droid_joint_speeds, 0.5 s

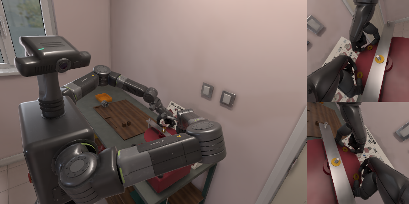R joints 108 26 -118 87 92 -37 24, 557 -47 237, -1 0 -100, 77 64 -1, 17, tips 17 25 106, 17 70 108, 6 44 72, -10 42 61, -22 41 56. L joints 104 30 -112 88 91 -40 20, 557 68 238, 0 0 -100, -76 65 0, 17, tips 17 -25 107, 17 -71 108, 6 -44 71, -10 -40 61, -22 -40 56. Torso joints 382. Base. Camera -61 -550 812, 58 70 -43, 79 -60 8

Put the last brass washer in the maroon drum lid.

[0.12, 0.03, 0.25, 0.04, 0.35, -0.25, -0.45, 0.89, -0.001, 0.008, -0.003, 0.001, -0.009, -0.002, 0.000, 0.000, -0.002, 0.000, -0.002, -0.002, 0.001, -0.002, -0.002, 0.28, 0.14, 0.07, 0.10, 0.23, -0.24, -0.07, 0.83, 0.000, 0.000, 0.000, 0.000, 0.003, 0.000, 0.000, 0.000, 0.002, 0.000, 0.000, 0.008, 0.002, 0.000, 0.001, 0.001, 0.000, 0.000, 0.000]
